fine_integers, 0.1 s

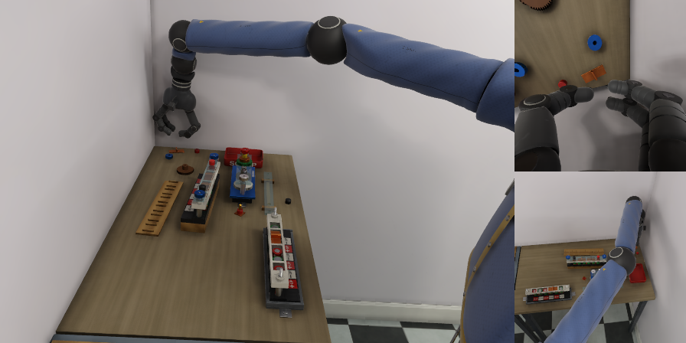R 1122 -340 65, 19 -7 -98, 95 26 17, 20, tips 0 -22 159, 15 21 161, -15 20 160. Base. Camera 265 726 611, 40 -80 -45, -87 -48 8
112176,-33987,6462,18033,23276,868,1978,0,-2172,15850,1517,2081,16051,-1517,2033,16008,0,0,0

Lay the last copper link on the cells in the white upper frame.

112017,-33952,5804,18034,23275,870,1952,0,-2157,15851,1517,2089,16042,-1517,2084,16003,-4,-5,0
